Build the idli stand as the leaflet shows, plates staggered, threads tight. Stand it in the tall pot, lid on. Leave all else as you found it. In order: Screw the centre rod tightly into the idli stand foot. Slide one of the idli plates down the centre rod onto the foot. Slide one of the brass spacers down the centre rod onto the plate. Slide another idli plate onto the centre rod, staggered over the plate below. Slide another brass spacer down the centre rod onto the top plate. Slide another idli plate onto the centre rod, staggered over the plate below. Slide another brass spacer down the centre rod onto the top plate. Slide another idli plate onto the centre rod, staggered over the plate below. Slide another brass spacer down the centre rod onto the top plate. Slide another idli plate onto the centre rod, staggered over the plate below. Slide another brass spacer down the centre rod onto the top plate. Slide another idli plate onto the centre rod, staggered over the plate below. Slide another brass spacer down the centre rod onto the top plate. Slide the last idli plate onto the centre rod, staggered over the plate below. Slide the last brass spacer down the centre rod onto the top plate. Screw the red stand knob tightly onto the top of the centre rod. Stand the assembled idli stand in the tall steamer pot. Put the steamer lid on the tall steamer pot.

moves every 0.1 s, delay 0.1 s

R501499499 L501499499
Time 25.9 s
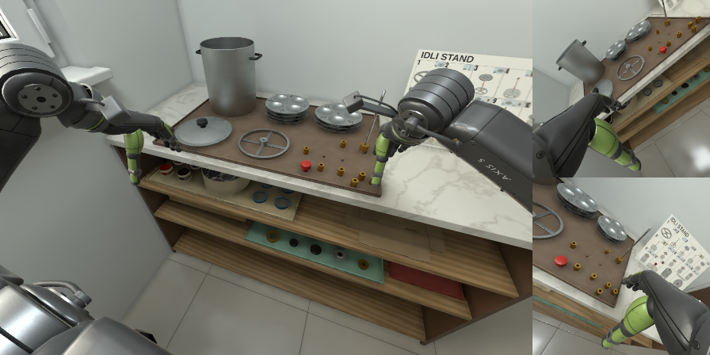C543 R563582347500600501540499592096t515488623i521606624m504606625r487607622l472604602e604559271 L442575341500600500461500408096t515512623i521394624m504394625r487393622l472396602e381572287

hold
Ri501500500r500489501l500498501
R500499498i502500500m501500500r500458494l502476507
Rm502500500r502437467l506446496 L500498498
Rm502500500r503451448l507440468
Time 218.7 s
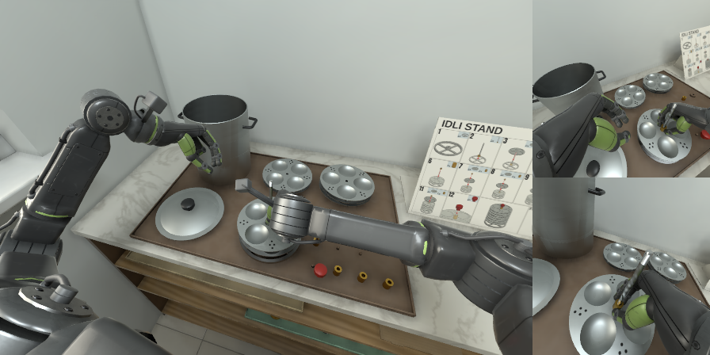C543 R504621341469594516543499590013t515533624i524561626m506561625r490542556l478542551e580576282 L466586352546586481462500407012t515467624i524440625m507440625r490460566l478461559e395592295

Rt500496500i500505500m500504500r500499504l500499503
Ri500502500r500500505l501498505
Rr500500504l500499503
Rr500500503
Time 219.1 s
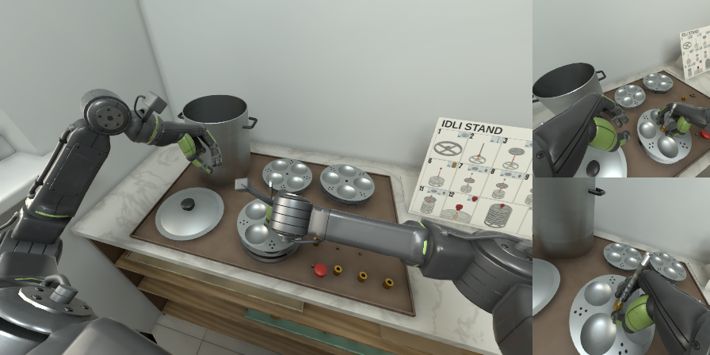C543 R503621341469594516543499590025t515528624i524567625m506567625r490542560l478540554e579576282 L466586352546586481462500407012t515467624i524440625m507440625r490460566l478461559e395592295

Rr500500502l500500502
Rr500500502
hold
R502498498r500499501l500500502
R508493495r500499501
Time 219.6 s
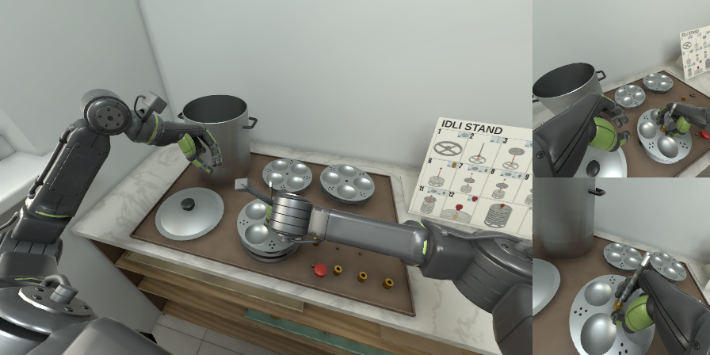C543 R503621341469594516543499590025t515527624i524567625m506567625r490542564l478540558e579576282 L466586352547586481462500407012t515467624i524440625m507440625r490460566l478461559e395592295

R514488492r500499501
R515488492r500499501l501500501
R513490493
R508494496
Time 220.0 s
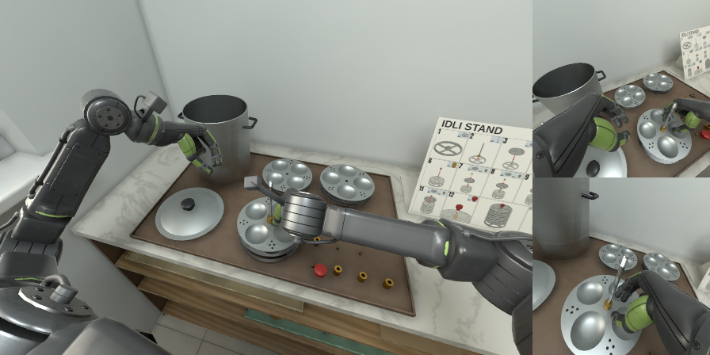C543 R509617338469594516543499590025t515527624i524567625m506567625r490540566l479539560e584574280 L466586352547586481462500407012t515467624i524440625m507440625r490460566l478461559e395592295

R502497498
hold
hold
hold
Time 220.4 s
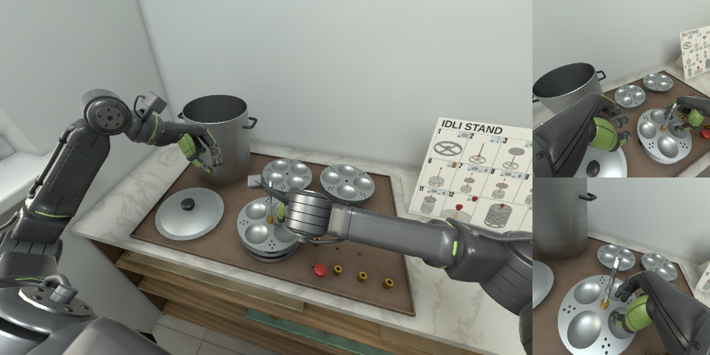C543 R510616338469594516543499590025t515527624i524567625m506567625r490540566l479540560e586573280 L466586352547586481462500407012t515467624i524440625m507440625r490460566l478461559e395593295

L502498498
L505497498501500501500
L508495499501501501500
L511492498502502501500e500491508
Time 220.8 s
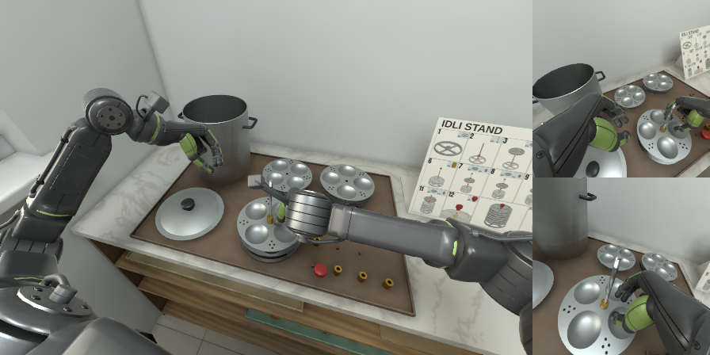C543 R510616338469594516543499590025t515527624i524567625m506567625r490540566l479540560e586573280 L468586352546587482462500408012t515467624i524440625m507440625r490460566l478461559e395592295

L514491498502502502500e499487509
L516491497502503502500e499484510
L517490496503503502500e498482510
L517491495503502502500e497480509
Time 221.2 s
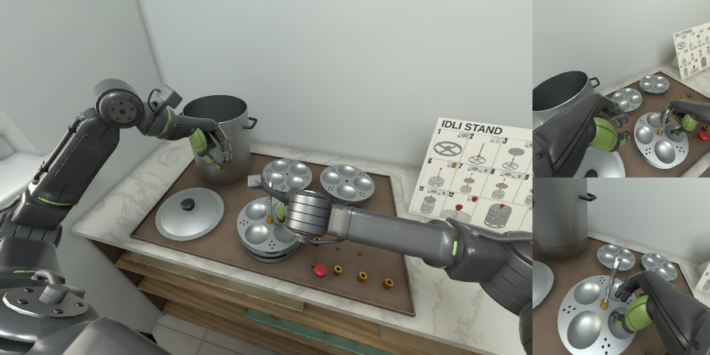C543 R510616338469594516543499590025t515527624i524567625m506567625r490540566l479540560e586573280 L474583351543589482458502409012t515467624i524440625m507440625r490460566l478461559e395587299

L516492495503501503500e496477508
L513493495503500503500e495475506
L510494495502500503500e494474504
L507496495501499503500e494474502
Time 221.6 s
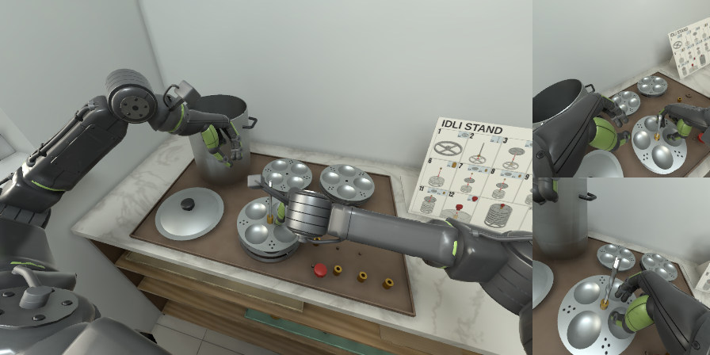C543 R510616338469594516543499590025t515527624i524567625m506567625r490540566l479540560e586573280 L480580350538591486457504410012t515467624i524440625m507440625r490460566l478461559e393576303

L503497496501497502500e491474497
L499499497501496502500e490476494
L496500497500496502500e491477493
L494501497499495501500e492481492
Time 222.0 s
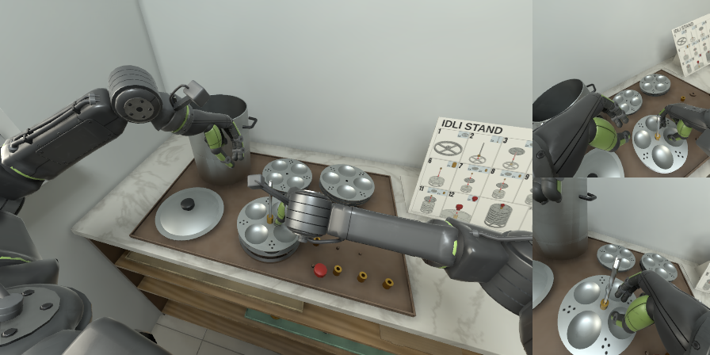C543 R510616338469594516543499590025t515527624i524567625m506567625r490540566l479540560e586573280 L480579349535593488461503408012t515467624i524440625m507440625r490460566l478461559e390565302

L493502498499494499500e490483489
L491503498499494499500e490486488
L491502498499494499500e491491489
L491502497498495498500e492493489
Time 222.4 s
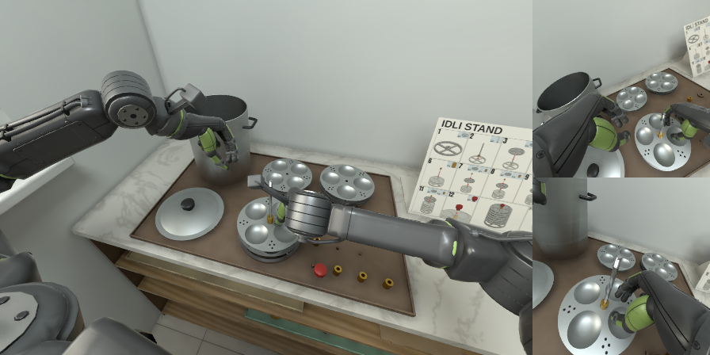C543 R510616338469594516543499590025t515527624i524567625m506567625r490540566l479540560e586573280 L477581349537592490469502405012t515467624i524440625m507440625r490460566l478461559e386557298

L492502497498495498500e493495490
L494502498499496498500e495496491
L496501498499497498500e496498493
L497501498499498499500e497499495
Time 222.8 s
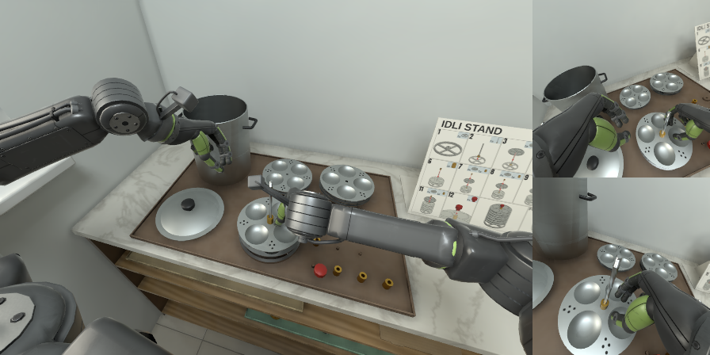C543 R510617338469594516543499590025t515527624i524567625m506567625r490540566l479540560e586573280 L473582349540591490475501403012t515467624i524440625m507440625r490460566l478461559e383555293

Le499499497
L500499498
hold
hold
R502499499i500499500m500498500 L502499499
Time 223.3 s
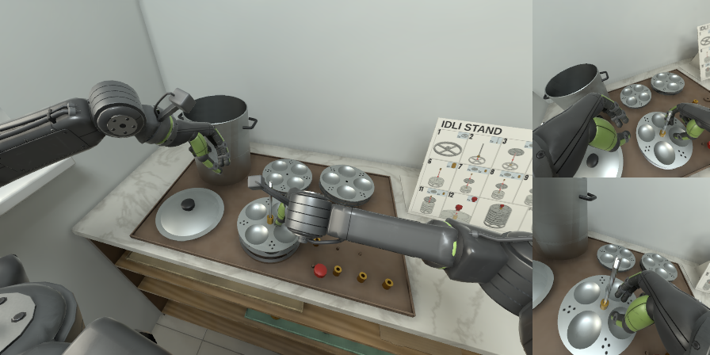C543 R510617338469594516543499590025t515527624i524567625m506567625r490540566l479540560e586573280 L473583349541591490477500403012t515467624i524440625m507440625r490460566l478461559e382555291

R508499501499504503500t500502500i500498500 L509502502500501500500
R516500503497509507500t501507499i499496499m500496499r500500498l500500498 L519507505500503499500
R529501508495515512500t500502500i500499500m500499500r499500500l500499500 L533513510500506499500
R540502511493521517500t500505499i500497499m500497499r500500499l500500499 L546518515500508499500
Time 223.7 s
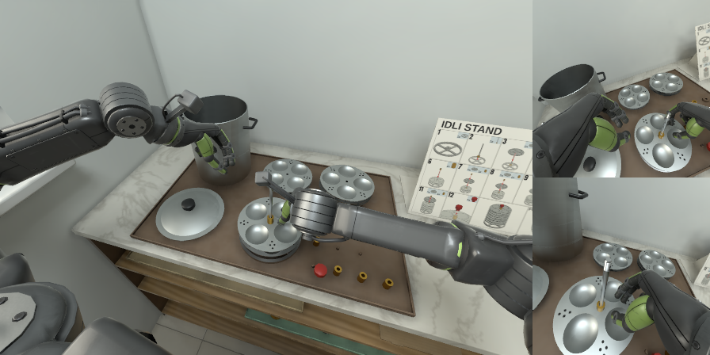C543 R513617339465592516549503587020t515530624i524565625m506564625r490540565l479540559e589574279 L477585350541590489474500403012t515467624i524440625m507440625r490460566l478461559e385557296

R550503514491526521500t500499500i500501500m500499500r500500501l500500501 L554522517499509499500
R556503515490529523500t500504499i500498500m500497499r500500499l500500499 L557523517499510498500
R558503515490530524500t500497501i500500501m500501501r500500501l500500501 L558523518500510498500
R557503515490531524500 L557524518500510498500
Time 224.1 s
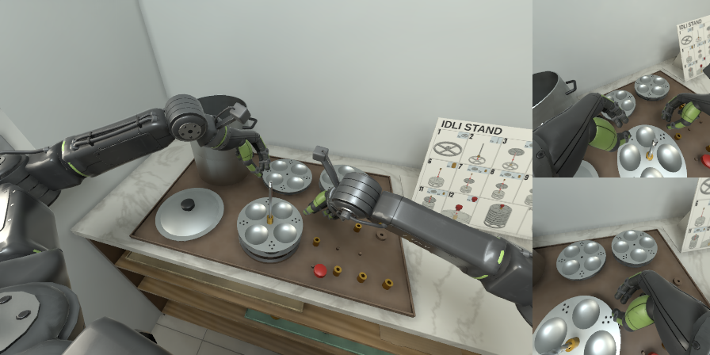C543 R533618345445581522572532561016t515532623i524564625m506562625r490540565l478539559e599580269 L499594357541589481461499408012t515467624i524440625m507440625r490460566l478461559e400567313

R557504515489531524500 L557524518500510498500e552517526
R557504516489530524500m500501500 L557524518500510498500e554514522
R555503515490530523500 L556522518500509498500
R552503513490529522500 L553521518500509498500
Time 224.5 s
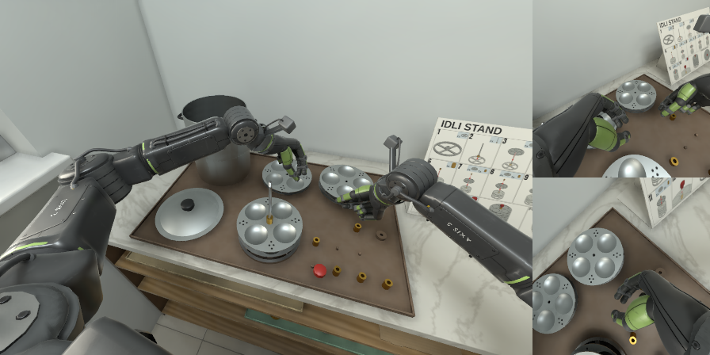C543 R558619354432562539572567517019t515530624i524564626m506563626r490540566l478539560e605583262 L524606366540588473447498415012t515467624i524440625m507440625r490460566l478461559e423575325

R547502512491526520500 L547519516501508498500
R541502511492523518500 L539518513501506498500
R533502509493520515500 L527519509500504498500
R526504508495517512500 L515520507
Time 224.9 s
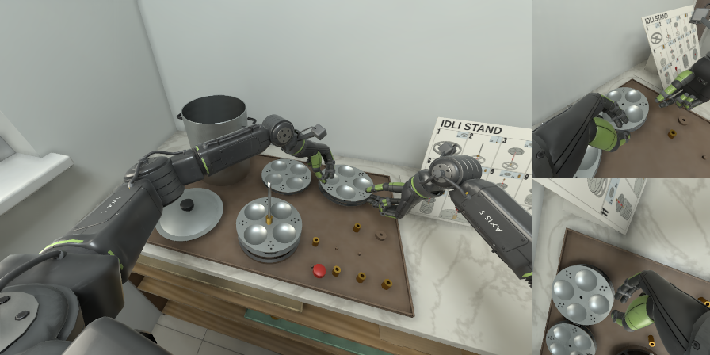C543 R579621360435547559546587482019t515530624i524564626m506564625r490540566l478539560e606584260 L544616372538587468437499423012t515467624i524440625m507440625r490460566l478461559e446580329

R516510507496512508500 L506517504
R508515506498507505500 L502512501501500500500
R501514505499503502500 L500505500
R498511503
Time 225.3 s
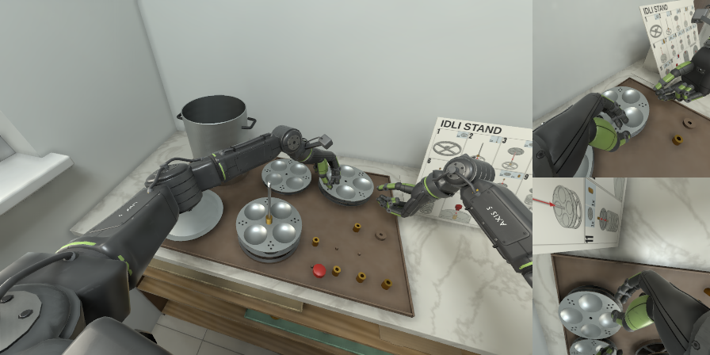C543 R588625364440542568528591469019t515530624i524564626m506564625r490540566l478539560e603584263 L549624374538587467435499424012t515467624i524440625m507440625r490460566l478461559e453583328

R498506501500500500500
L499499499
hold
hold
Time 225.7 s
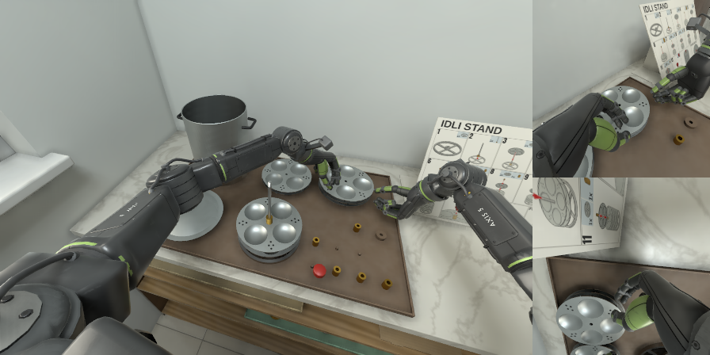C543 R587629365440542568527591468019t515530624i524564626m506564625r490540566l478539560e601585264 L549625375538587467435500424012t515467624i524440625m507440625r490460566l478461559e453583327

hold
hold
L499498499
R498498499 L498498499
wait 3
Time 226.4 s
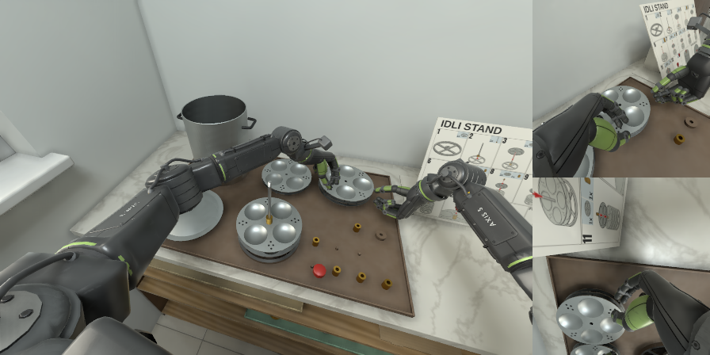C543 R587628366440542568528591468019t515530624i524564626m506564625r490540566l478539560e601585264 L549625375538587468435500424012t515467624i524440625m507440625r490460566l478461559e453583328

L497505501
L494511503
L494513503500500499500
L495511501
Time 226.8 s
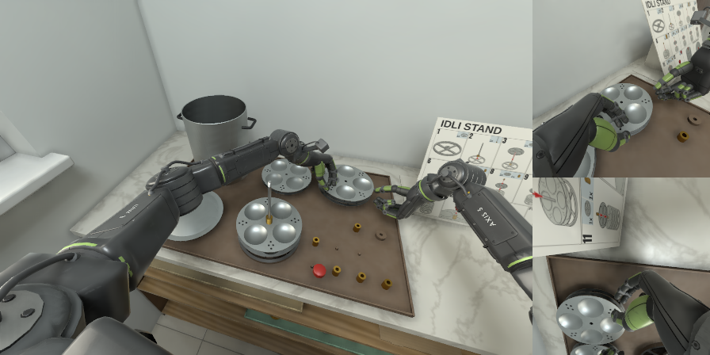C543 R587628366440542568528591468019t515530624i524564626m506564625r490540566l478539560e601585264 L547628376538587468435500424012t515467624i524440625m507440625r490460566l478461559e452584327

L497508500
L499506500
L500506498
L500505498
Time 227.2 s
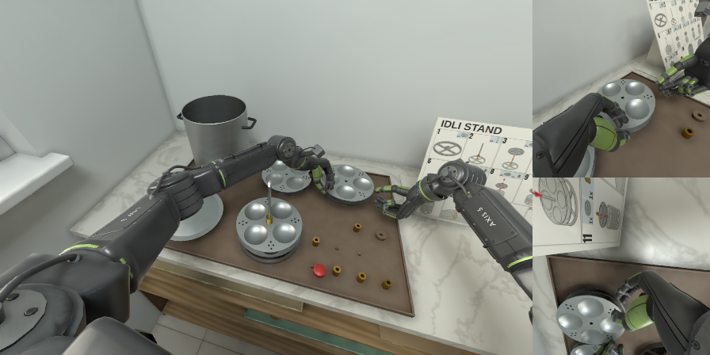C543 R587628366440542568528591468019t515530624i524564626m506564625r490540566l478539560e601585264 L546632376538586468435500424011t515467624i524440625m507441624r490460566l478461559e453587326

Lm499499501
hold
Lm500498502
hold
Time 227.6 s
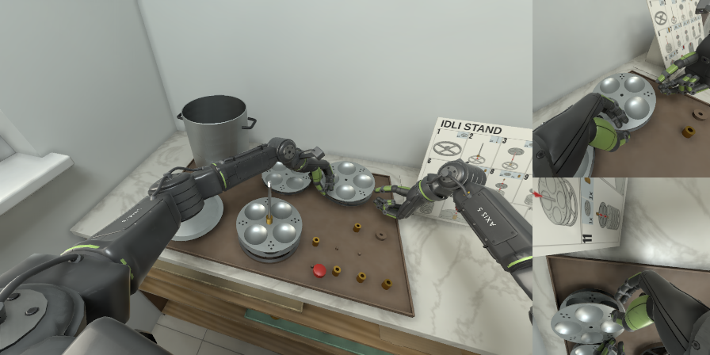C543 R587628366440542568528591468019t515530624i524564626m506564625r490540566l478539560e601585264 L546633376538586468435500424011t515467625i524440625m506441625r490460566l478461559e453587326

Lm500497501
Lm500497501
R499499499
R496502502501501500500
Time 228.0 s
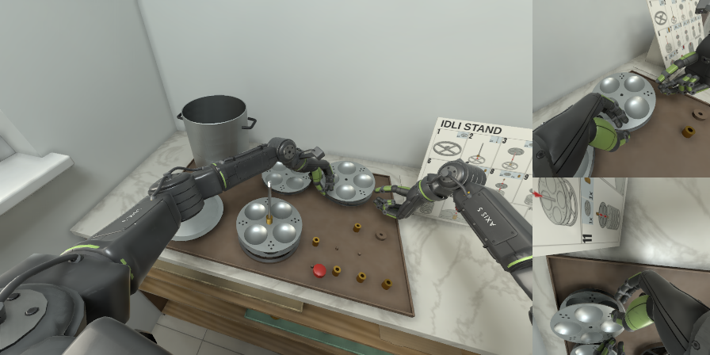C543 R587628366440542568528591468019t515530624i524564626m506564625r490540566l478539560e601585264 L546633376538587468435500424012t515467625i524440625m506440625r490460566l478461559e453587326

R492504505501502500500
R490504507 Lm500497501
R490501509t500505500i500494500m500495500
R491499508
